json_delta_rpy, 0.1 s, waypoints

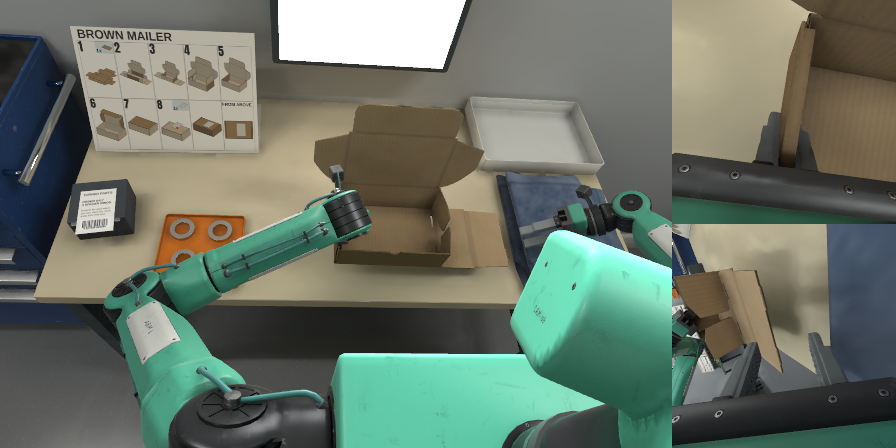R 558 -328 891, 0 84 -54, -1 -54 -84, 50. L 569 114 899, 46 1 -89, -1 -100 -1, 9. Base. Camera 36 192 1733, 54 -8 -84, -2 -100 8

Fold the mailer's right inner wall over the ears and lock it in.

{"right": {"position": {"x": 8.4, "y": 19.2, "z": 2.9}, "rotation": {"roll": 6.9, "pitch": -0.1, "yaw": 0.0}}, "left": {"position": {"x": 8.1, "y": -0.1, "z": 54.3}, "rotation": {"roll": -0.7, "pitch": 0.0, "yaw": 0.3}, "grip": 0.00}, "base": {"forward": -0.1, "left": -0.7, "turn_left": 0.0}}
